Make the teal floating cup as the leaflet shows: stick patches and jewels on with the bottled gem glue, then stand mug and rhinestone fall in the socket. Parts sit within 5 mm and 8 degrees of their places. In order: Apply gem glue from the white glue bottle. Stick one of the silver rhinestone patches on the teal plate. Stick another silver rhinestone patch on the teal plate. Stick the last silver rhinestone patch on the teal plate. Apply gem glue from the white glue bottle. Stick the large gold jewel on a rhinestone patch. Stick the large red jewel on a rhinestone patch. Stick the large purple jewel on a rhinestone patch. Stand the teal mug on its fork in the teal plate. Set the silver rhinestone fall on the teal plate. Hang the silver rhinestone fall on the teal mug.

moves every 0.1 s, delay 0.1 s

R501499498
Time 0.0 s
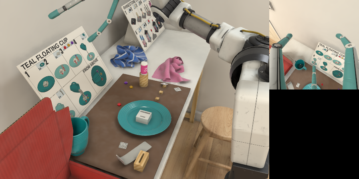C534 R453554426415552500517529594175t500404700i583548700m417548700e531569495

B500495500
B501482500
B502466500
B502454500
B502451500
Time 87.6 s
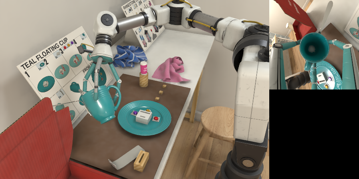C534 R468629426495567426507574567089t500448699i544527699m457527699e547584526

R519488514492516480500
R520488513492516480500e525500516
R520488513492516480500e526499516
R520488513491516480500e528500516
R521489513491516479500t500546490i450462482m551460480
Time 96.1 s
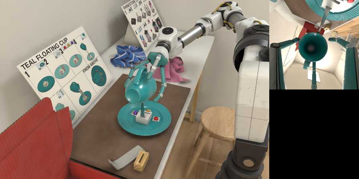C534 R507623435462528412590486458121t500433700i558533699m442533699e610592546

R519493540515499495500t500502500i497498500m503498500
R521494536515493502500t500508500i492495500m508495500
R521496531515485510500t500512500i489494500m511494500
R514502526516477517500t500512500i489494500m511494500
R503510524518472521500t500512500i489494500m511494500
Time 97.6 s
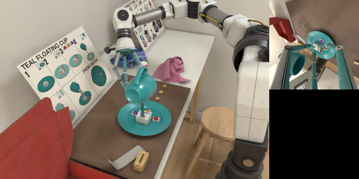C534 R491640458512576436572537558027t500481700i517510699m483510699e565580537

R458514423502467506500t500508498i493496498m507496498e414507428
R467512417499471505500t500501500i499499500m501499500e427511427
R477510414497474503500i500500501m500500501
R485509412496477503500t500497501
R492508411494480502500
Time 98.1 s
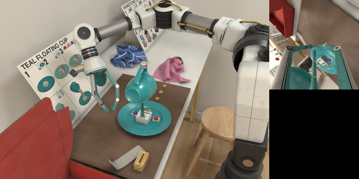C534 R474646430533579449535540585019t500485699i514508699m486508699e529582508

R497507412492482502500t500499500
R502507414490484501500
R505507420490486501500
R508512437492490500500e485518454
R510516457495493500500
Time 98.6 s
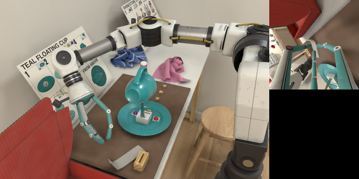C534 R473650396545575451512549586021t500483700i515509700m485509700e515590481

R508513478
R505508490
hold
hold
hold
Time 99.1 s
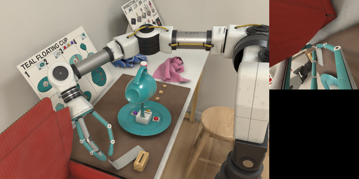C534 R475654385548572451507553584021t500483700i515509700m485509700e513594474

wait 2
R503503499
R505508498
R507512498
R507514497
R507515497
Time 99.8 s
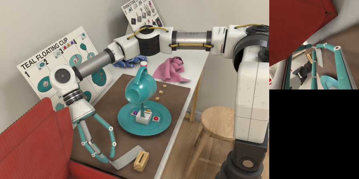C534 R477657384548572451507553584021t500483700i515509700m485509700e513595475

R508515497
hold
hold
R501501499
hold
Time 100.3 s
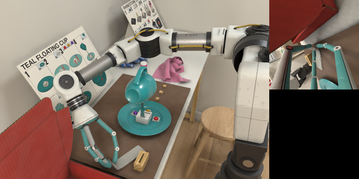C534 R479661384548572451507553584021t500483700i515509700m485509700e513597476

Rt500505500i495497500m505497500
hold
Rt500505500i495497500m505497500
Rt500505500i495497500m505497500
Rt500505500i495497500m505497500
Rt500506500i495497500m501499500
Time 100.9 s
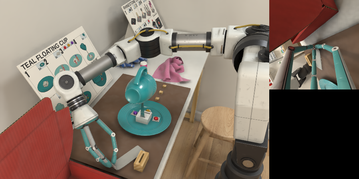C534 R479661384548572451507553584008t500490700i508505700m491505700e513598476

R501500499500500501500t500507500i495497500
Rt500504498i495498498m507496497
Rt500507496i490494495m514492495
Rt500512494i485491492m519489492
Rm519489492
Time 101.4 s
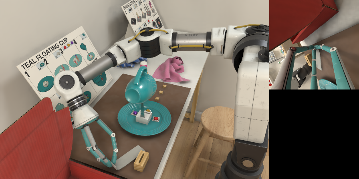C534 R479662384548573450507553584001t500493700i504502700m491505700e514597476

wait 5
R501500499
hold
hold
R501489499
R500478500
R495468505
R488465513
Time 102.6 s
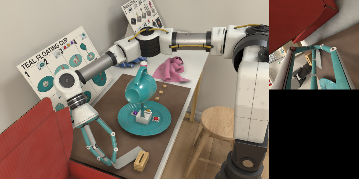C534 R479659384548573451507553584000t500494699i504502699m492504700e514596476

R477464528
R469464544501501500500
R466467558506503500500
R468471567512505502500
R475478572521509503500
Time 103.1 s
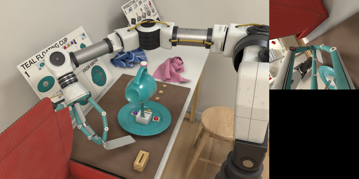C534 R470646397547573451508552585000t500494699i504501699m493504700e514589478

R481483573529513505500e509454515
R487488573535517506500
R491492572538518507500
R496497571540519507500
R500502568540519507500
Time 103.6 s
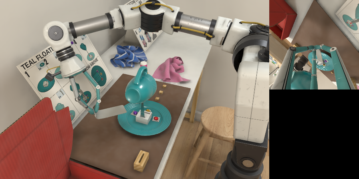C534 R461641428535590475522518596000t500494699i504502699m493504700e517572484

R505505565541519507500
R510508560541519507500
R514510554541519507500
R518513548540519507500
R523515539540518507500
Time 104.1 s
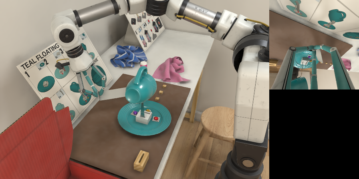C534 R463644457526595519548470583000t500494699i504502699m493504700e521557485

R527516531540518506500e492491469
R529517521537517506500e490496464
R527518513532515506500e488505466
R520522506523510504500e489517479
R512524503513506502500e489526492
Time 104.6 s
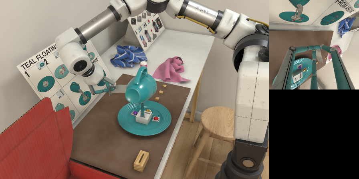C534 R473649472529576558567441544000t500494699i504502699m493504700e519553474

R506519501506503501500e491524499
hold
hold
R501500498
hold
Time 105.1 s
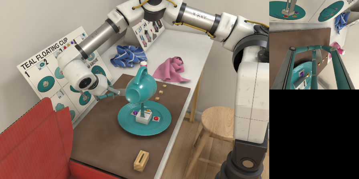C534 R476656474531569565571438533000t500494699i504502699m493504700e516560472

hold
hold
R500505498503501498500
R500511498505503496500
R500514497505503496500
R501513498
